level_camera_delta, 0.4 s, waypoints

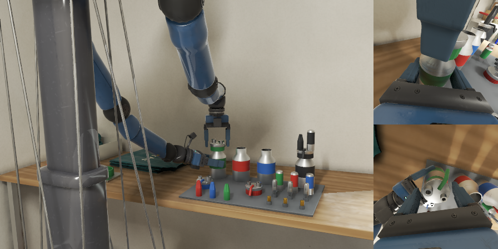R 119 344 1584, 0 100 0, 100 0 -1, 78. L 120 422 1585, 94 26 24, 24 0 -97, 71. Base. Camera 1338, 0 16 99, 100 3 0

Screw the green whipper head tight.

R500478500500484500500 L500500500500501500489 B499499500
